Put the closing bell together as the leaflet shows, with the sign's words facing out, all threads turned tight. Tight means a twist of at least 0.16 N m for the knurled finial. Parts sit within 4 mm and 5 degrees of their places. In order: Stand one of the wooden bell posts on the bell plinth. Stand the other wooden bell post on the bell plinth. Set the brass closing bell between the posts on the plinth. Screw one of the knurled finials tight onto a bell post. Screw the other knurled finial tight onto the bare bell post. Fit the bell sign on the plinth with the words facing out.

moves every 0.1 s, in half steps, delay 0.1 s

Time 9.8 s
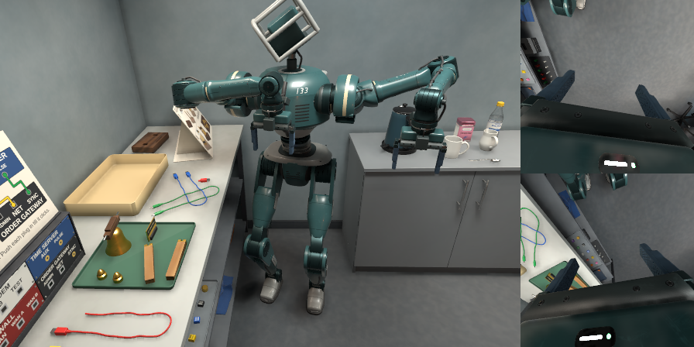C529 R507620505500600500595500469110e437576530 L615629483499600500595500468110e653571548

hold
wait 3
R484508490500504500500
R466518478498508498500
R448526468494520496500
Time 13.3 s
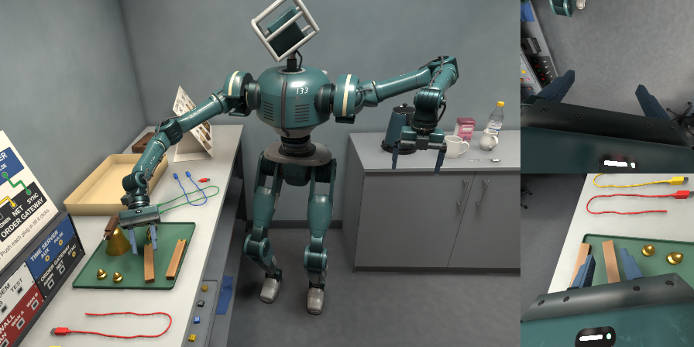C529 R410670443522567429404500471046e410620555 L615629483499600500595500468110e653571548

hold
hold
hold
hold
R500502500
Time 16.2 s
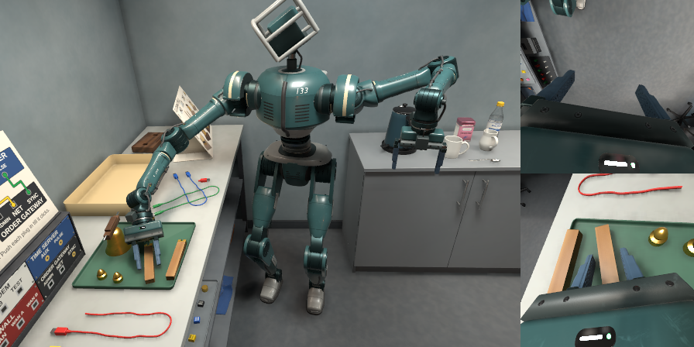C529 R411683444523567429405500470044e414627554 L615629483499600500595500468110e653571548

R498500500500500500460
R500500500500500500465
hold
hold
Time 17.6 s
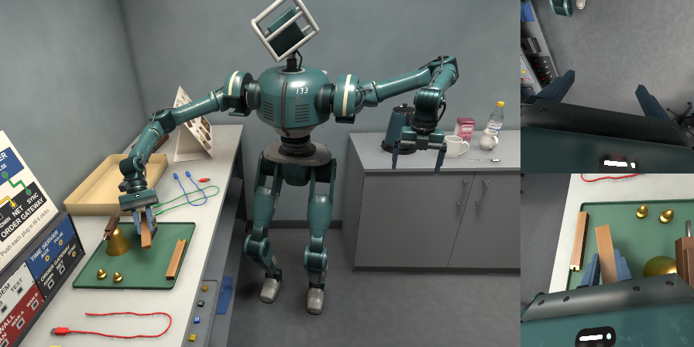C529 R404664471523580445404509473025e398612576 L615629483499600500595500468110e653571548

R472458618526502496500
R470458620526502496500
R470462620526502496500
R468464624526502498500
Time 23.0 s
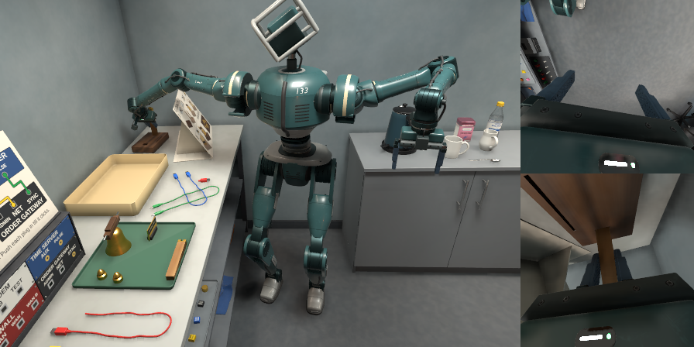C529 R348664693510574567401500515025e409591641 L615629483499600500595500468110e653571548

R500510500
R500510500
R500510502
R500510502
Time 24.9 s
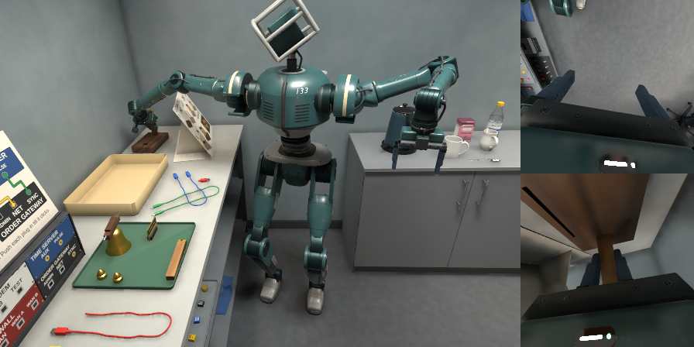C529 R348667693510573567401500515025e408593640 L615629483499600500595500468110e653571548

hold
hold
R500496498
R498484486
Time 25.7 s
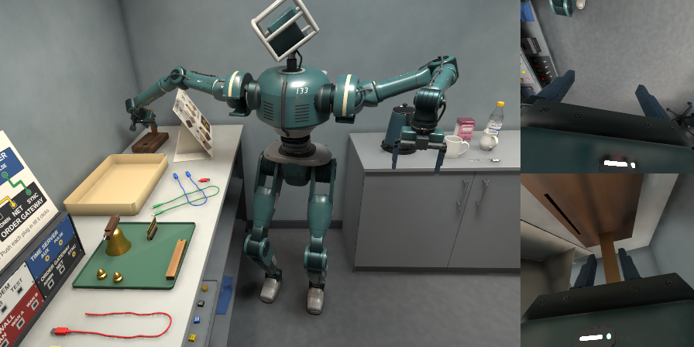C529 R348661685510573567401500515041e410585642 L615629483500600500595500468110e653571548

R540482396
R548488388500502498500
R552494388
R554498388e504490500
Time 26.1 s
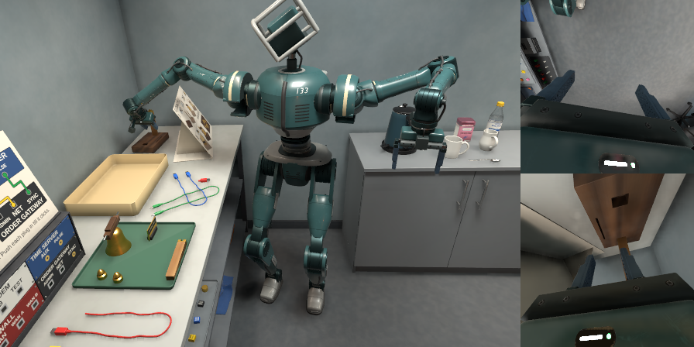C529 R357657662510573567401500515046e413577644 L615629483500600500595500468110e653571548

R554500388e498502498
R556502386e490506490
R556504384498500498500e484512484
R554510384494500498500e480522482
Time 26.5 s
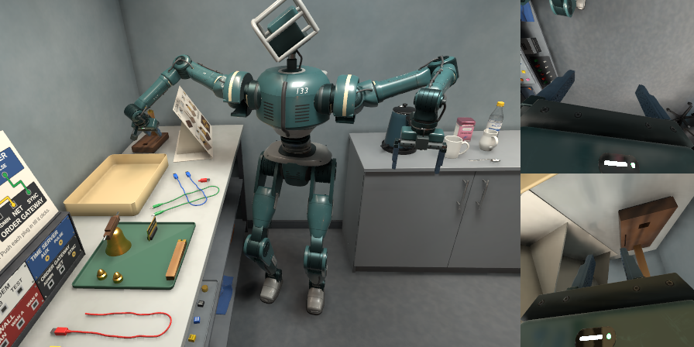C529 R368656637509574567401499515046e412578642 L615629483500600500595500468110e653571548

R554514382490502498500
R550518382486502498500
R550520380484500498500
R548520382482500498500
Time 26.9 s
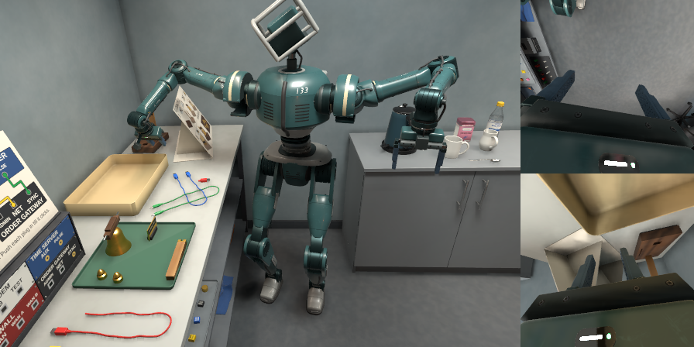C529 R379659611510579561401501515046e406584636 L615629483500600500595500468110e653571548

R546522382480500498500
R546522380478500500500
R546522380478498500500
R544522378476498500500
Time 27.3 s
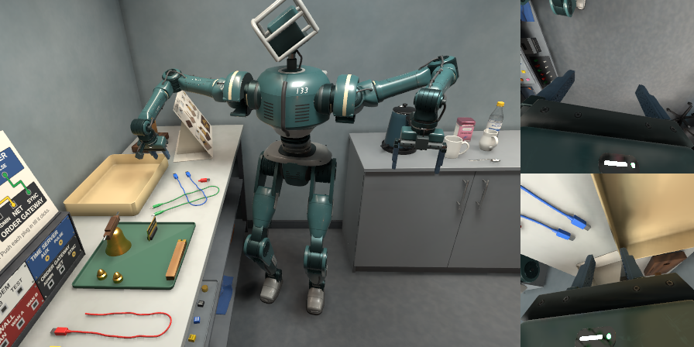C529 R389664585509587548401503514046e400591626 L615629483500600500595500468110e653571548

R542522378476500500500
R542520380476500500500
R542520380474498502500
R540518380472498502500
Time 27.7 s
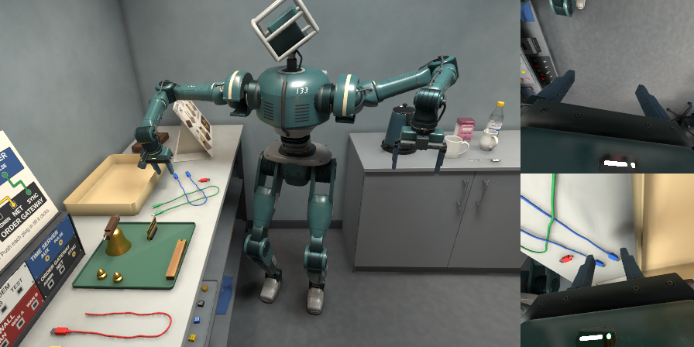C529 R398669558508594532401505512046e396600612 L615629483500600500595500468110e653571548

R540516378472498502500
R540516376472498502500e496528428
R540514378472498502500
R538512378472498502500
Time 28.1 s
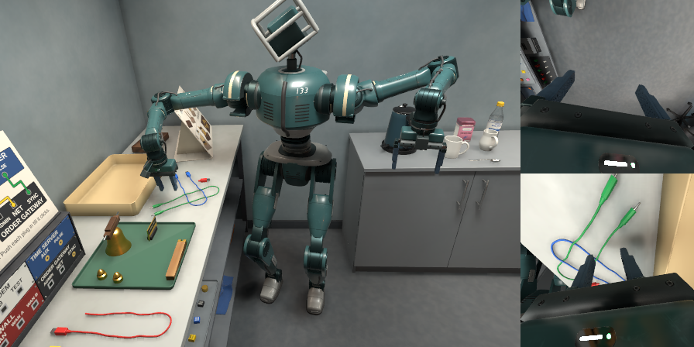C529 R407673531507599512401505510046e395607596 L615629483500600500595500468110e653571548

R538512376470500502500
R536510376470500502500
R536508374468498504500
R536506374466498504500
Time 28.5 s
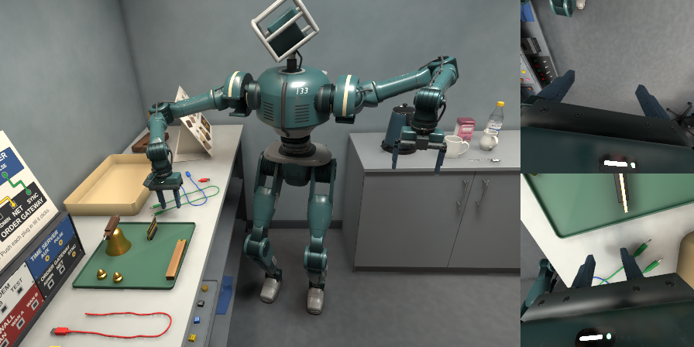C529 R415675503505599490400506508046e398614580 L615629483500600500595500468110e653571548

R534504376466498504500
R532504376466498506500
R532502374464498506500
R530500378464498506500
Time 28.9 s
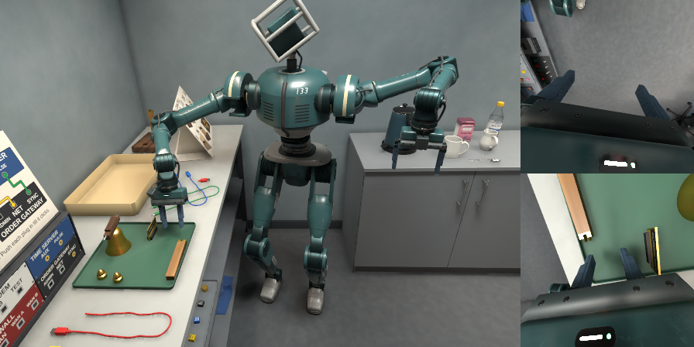C529 R423676476502594466400504505046e404619566 L615629483500600500595500468110e653571548

R528500384462498506500
R522500402466500506500
R514502426472500506500
R506504452478500504500
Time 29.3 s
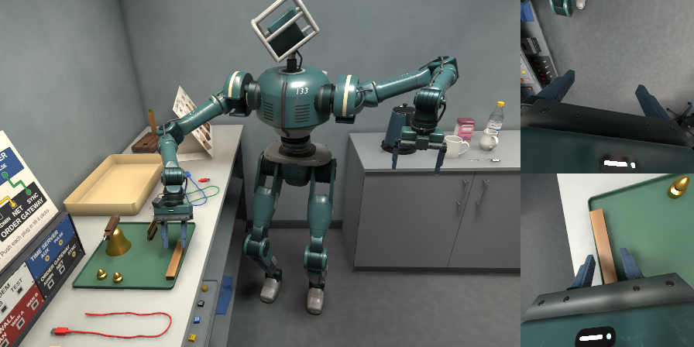C529 R429676452499583444400501503046e412624555 L615629483500600500595500468110e653571548

R500506474484500502500
R498504490
hold
R498500500
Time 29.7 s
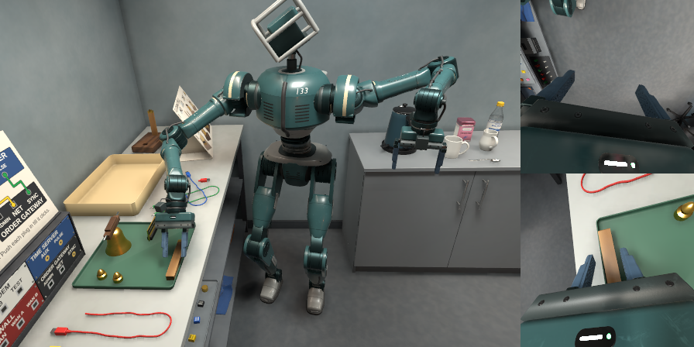C529 R430677447499577436400501503046e413626555 L615629483499600500595500468110e653571548

hold
R498500500
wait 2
R498502500
R498506500
R500510500500498502500
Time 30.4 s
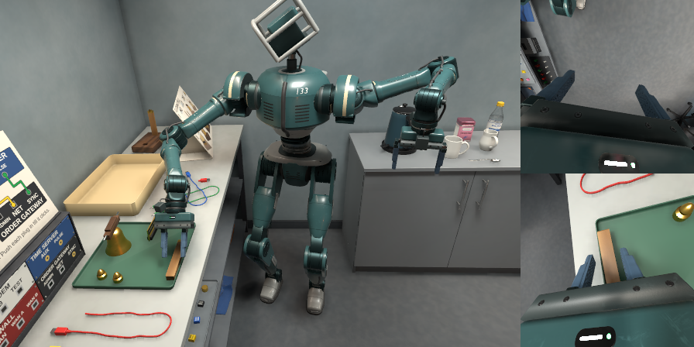C529 R429677447498577436400500503046e413626555 L615629483499600500595500468110e653571548

R500510500
R500510498498498500500
R500510498
R500510500
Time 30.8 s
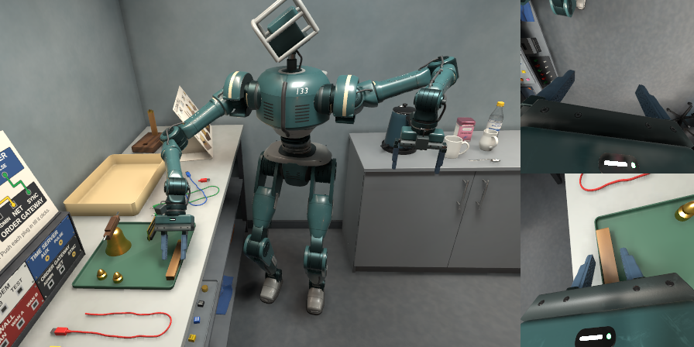C529 R429679447499576435400500501046e413627555 L615629483499600500595500468110e653571548

R500510500
R500510500
R500510500
R500510500
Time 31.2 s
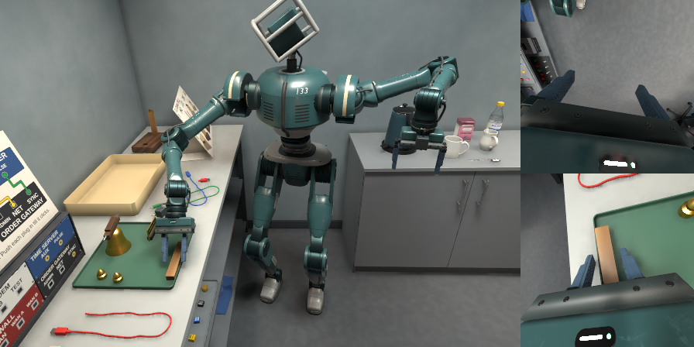C529 R429682447499576435400500501046e414628555 L615629483499600500595500468110e653571548

R500512500
R502510500
hold
hold
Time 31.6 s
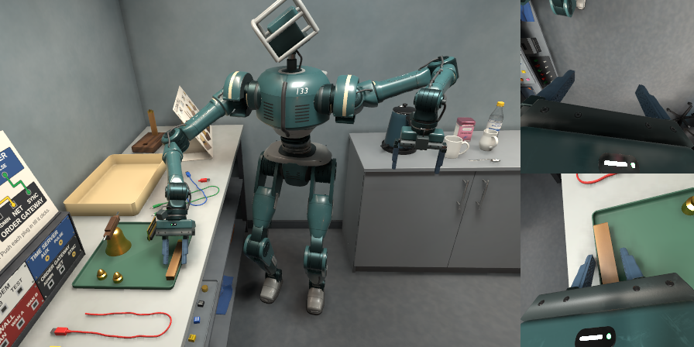C529 R430683447499576435400500501046e414628555 L615629483499600500595500468110e653571548

R498500500500500500460
R498500500500500500460e498492498
R500500500500500500460
R498500500500500500466
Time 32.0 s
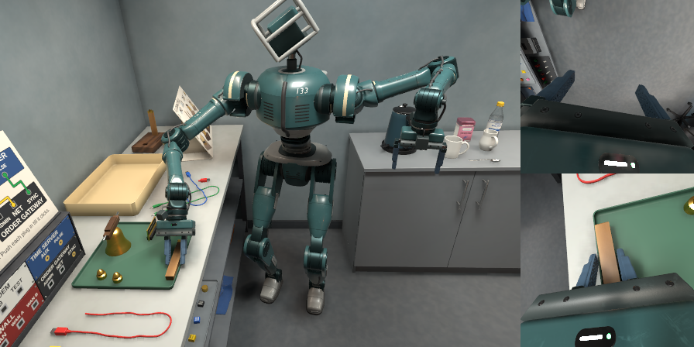C529 R430683447499576435400500501029e414628554 L615629483499600500595500468110e653571548

hold
hold
hold
hold
hold
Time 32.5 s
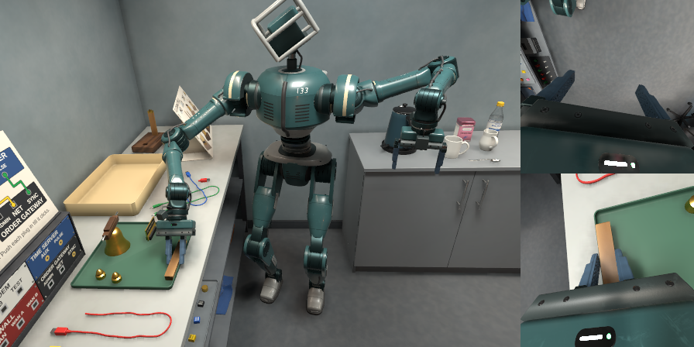C529 R430683447499576435400500502028e414628554 L615629483499600500595500468110e653571548

hold
hold
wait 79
R498500500500496502510
R498500500500496502507
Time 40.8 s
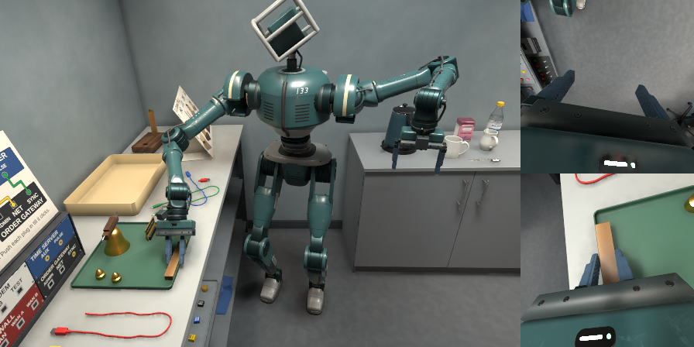C529 R429683447498576435400500502034e414628554 L615629483499600500595500468110e653571548

hold
hold
R502496500
R500488500
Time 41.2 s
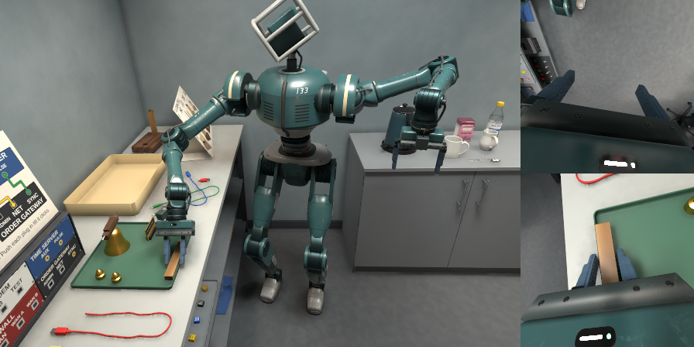C529 R429683447499576435400499501035e414627555 L615629483499600500595500468110e653571548

R500484500
R500486500
R500490500
hold
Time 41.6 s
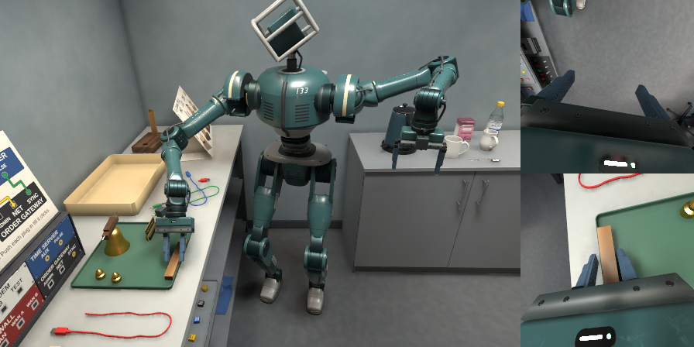C529 R429680447499576435400499501035e413626555 L615629483499600500595500468110e653571548

hold
R500500500500500500487
hold
hold
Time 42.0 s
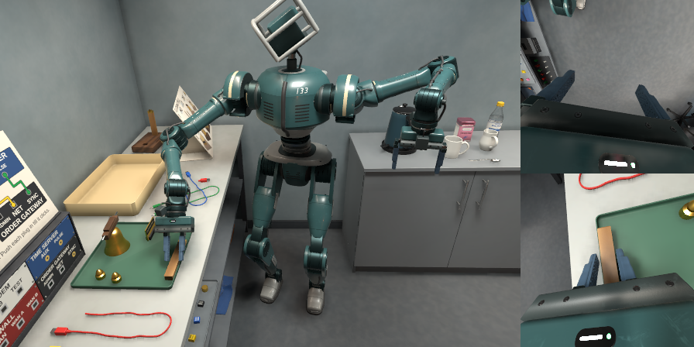C529 R429680447499576435400499501026e413626555 L615629483499600500595500468110e653571548

hold
hold
R500500500500500500496
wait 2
R498500500
R494500500
R490500500
R488500500
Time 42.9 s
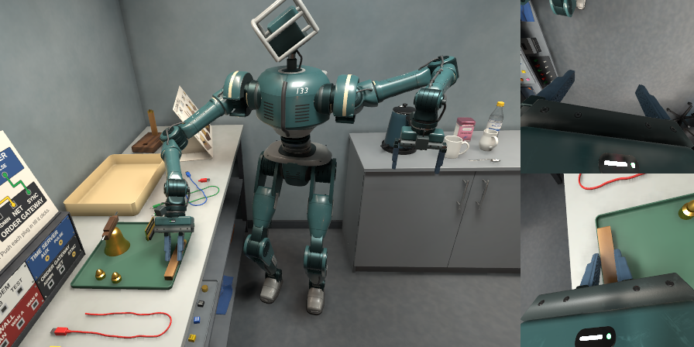C529 R428680447499576435400499501025e413626555 L615629483499600500595500468110e653571548

R490500500
R490500500
R490500500
R490500500
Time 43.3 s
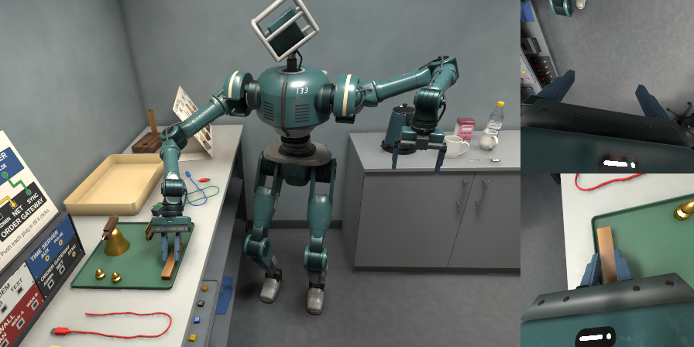C529 R426680447499576435400500501025e413626555 L615629483499600500595500468110e653571548

R490500500
R490500500
R492500500500500500510
R496500500500500500509
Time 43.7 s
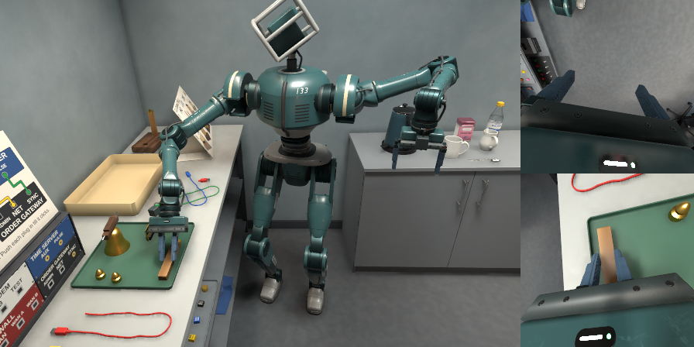C529 R424680447499576435400499501027e412626556 L615629483499600500595500468110e653571548

hold
hold
R500502500
R500506500
R500510500
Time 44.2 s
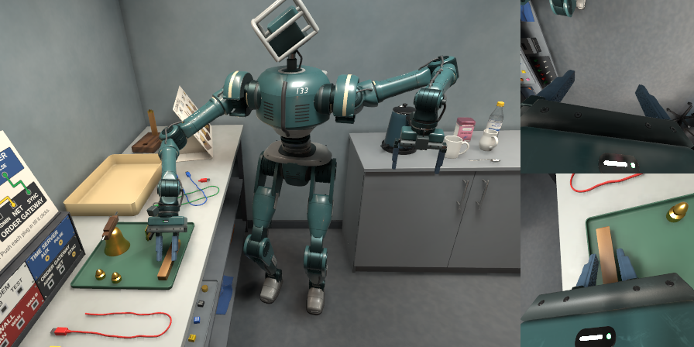C529 R424680447499576435400499501034e412626556 L615629483499600500595500468110e653571548

R500512500
R500512500
R500510500
R500508500
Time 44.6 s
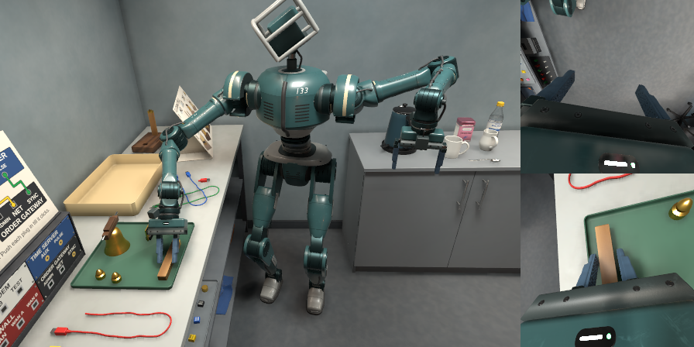C529 R424683447499576435400500501034e413627555 L615629483499600500595500468110e653571548

hold
hold
R500500500500500500466
hold
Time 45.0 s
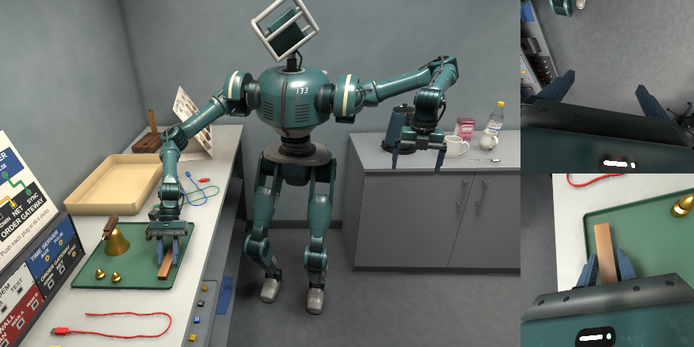C529 R424683447499576435400499501034e413627555 L615629483499600500595500468110e653571548

hold
hold
hold
hold
R498480506502500500500
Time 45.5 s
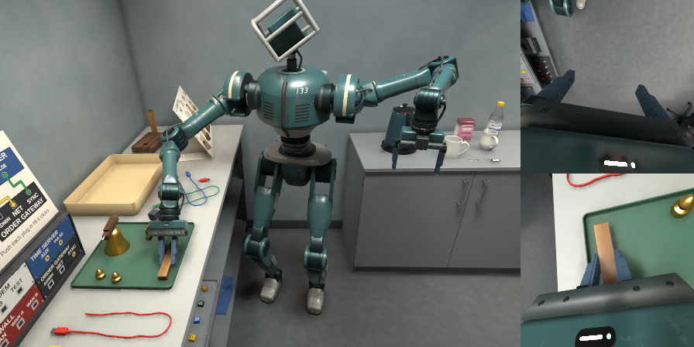C529 R424683447499576435400499501025e413627555 L615629483499600500595500468110e653571548

R494460516504500498500
R484452542512500498500
R476456570522500496500
R466456592526500494500
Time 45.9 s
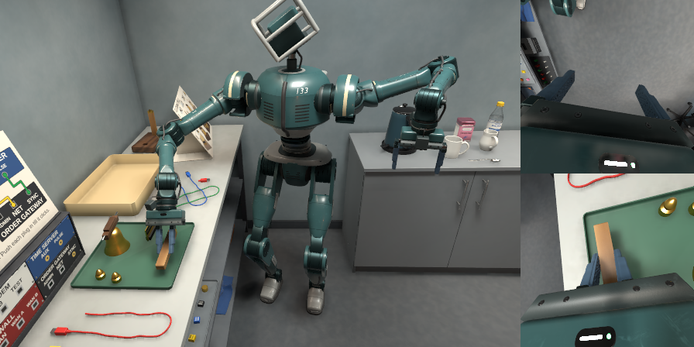C529 R420674456500582443400501502025e407621561 L615629483499600500595500468110e653571548

R460458608528500494500
R456460616530500496500
R456464618530500496500
R458470616528500496500
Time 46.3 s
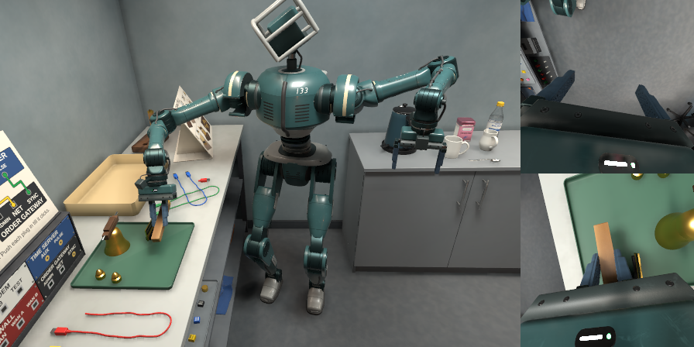C529 R411666480502592461400504503025e399613576 L615629483499600500595500468110e653571548

R456470616528502496500
R456472620528502496500
R456474620528500496500
R454476620528500496500
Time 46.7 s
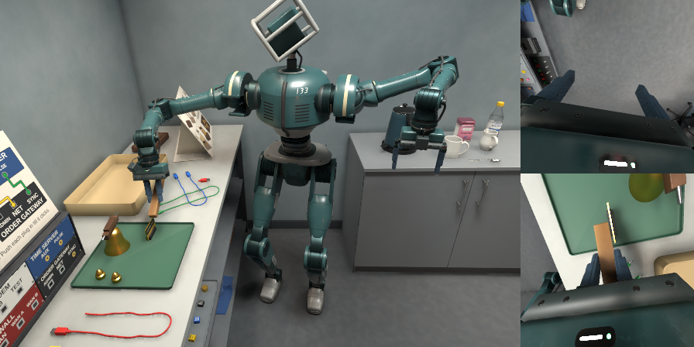C529 R402660506504598480400505505025e395606592 L615629483499600500595500468110e653571548

R454478620528502496500
R454482622526502496500
R454482624526500498500
R454482622528500498500
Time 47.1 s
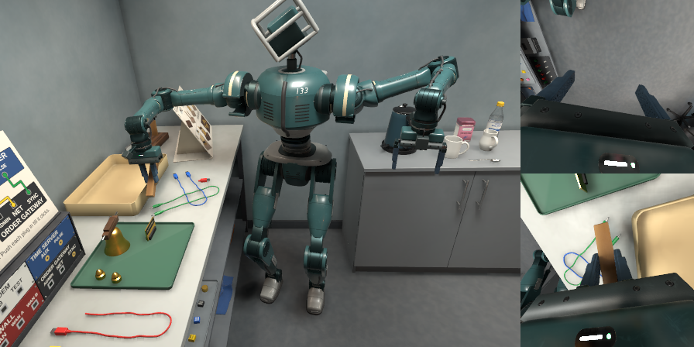C529 R392655533506600499400506507025e395600609 L615629483499600500595500468110e653571548

R454484620528502498500
R452486622526502498500
R452488624526502498500
R454490622526502498500
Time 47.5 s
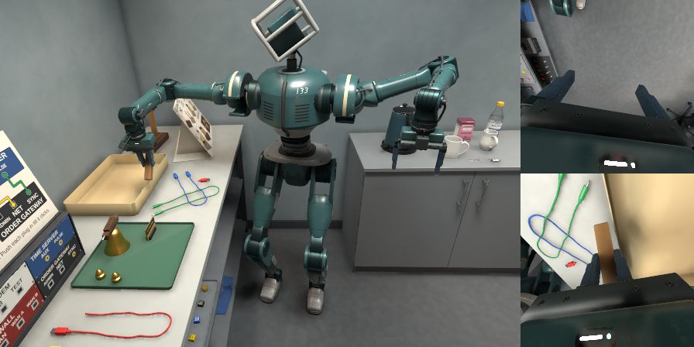C529 R382652560508598519401506510025e399594622 L615629483499600500595500468110e653571548

R454490620526500498500e518484548
R454492620526500498500
R452492620526502500500
R452496620526502500500
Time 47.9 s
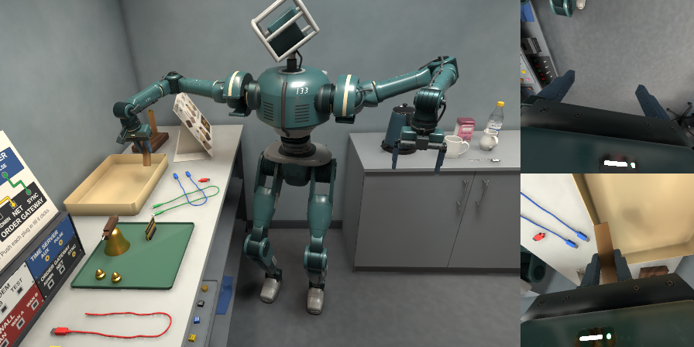C529 R372650586510592537401506512025e403590631 L615629483499600500595500468110e653571548

R454498620526500500500
R454498620524500500500
R452500620524500500500e512486518
R454504618524500500500e508492512
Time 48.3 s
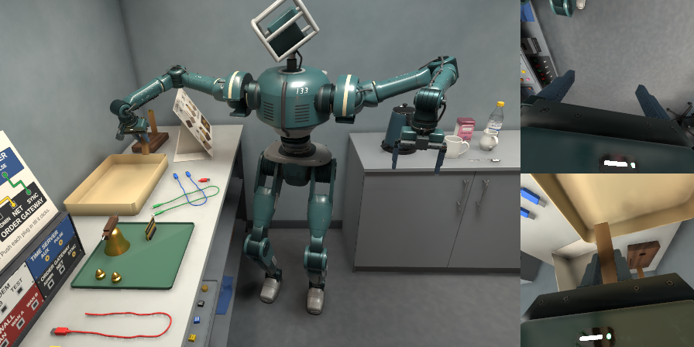C529 R363650613511584554401505513025e407585637 L615629483499600500595500468110e653571548

R452506620526502502500e506490506
R452508618526500502500e502494500
R452510618524500502500
R454516614522500502500
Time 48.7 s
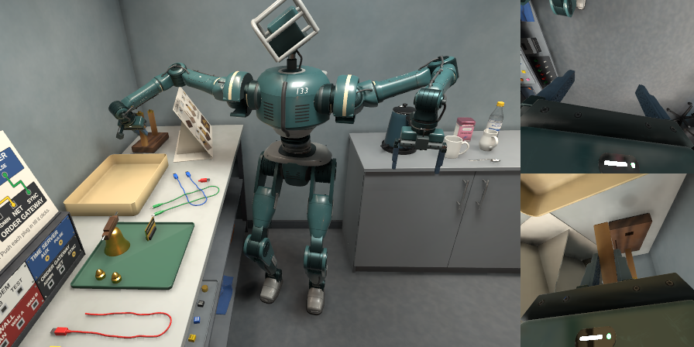C529 R353651640512572568401502515025e407584637 L615629483499600500595500468110e653571548

R456520608520500502500
R462524588516498500500
R468526568510498502500
R480524542
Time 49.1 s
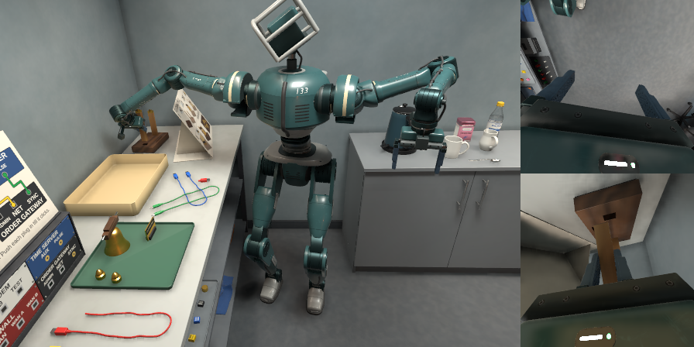C529 R345656660512563576401501515025e404587632 L615629483499600500595500468110e653571548

R490520520
R494512508
R498506500
hold
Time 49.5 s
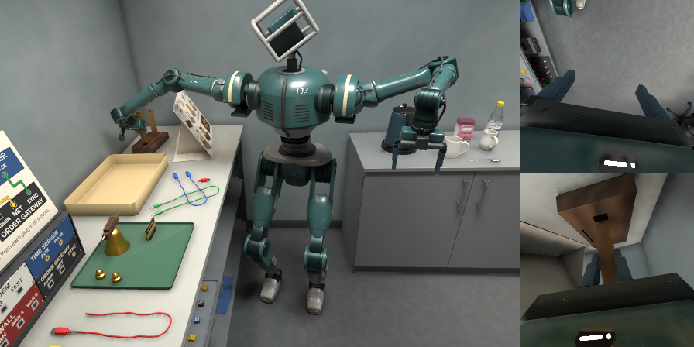C529 R343659663511563576401500515025e403589631 L615629483499600500595500468110e653571548

hold
hold
R500504500
R498508500
R498510498
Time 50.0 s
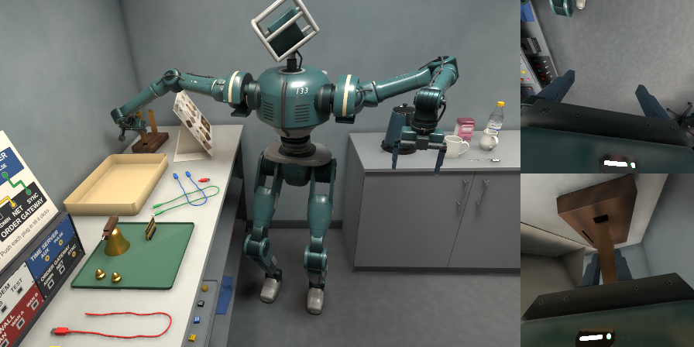C529 R343660663511564576401500515025e403589631 L615629483499600500595500468110e653571548

R500510498500502502500
R500510500
R500508500500500500500
R500506500
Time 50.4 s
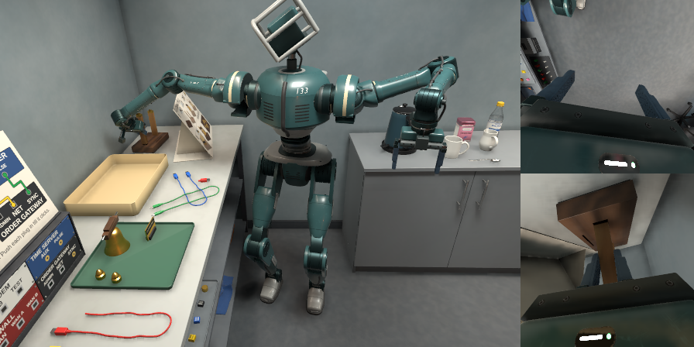C529 R343662663511564576401499516025e402590630 L615629483499600500595500468110e653571548

R500506500
R500506500
R500506500
R500508500
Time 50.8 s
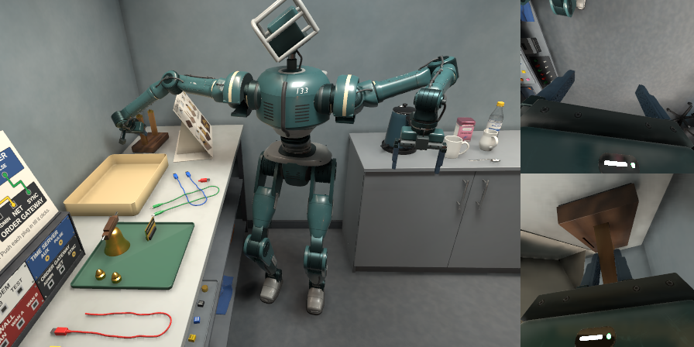C529 R343663663511564576401499515025e402591629 L615629483499600500595500468110e653571548

R500510500
R500510500
R500510498
R500510498
